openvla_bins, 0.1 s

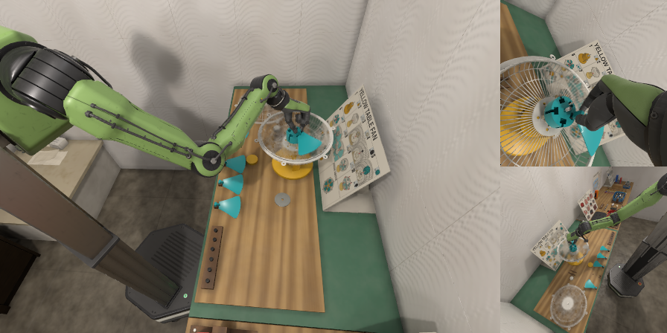R 172 -134 912, 21 78 59, 91 -38 18, 1, tips 17 36 124, 16 59 125, 7 45 62, -10 44 56. Base. Camera 887, -7 -61 -79

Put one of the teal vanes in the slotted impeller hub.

128 128 128 128 128 128 2 128 128 128 128 128 128 128 128 128 128 128 128 128 128 128
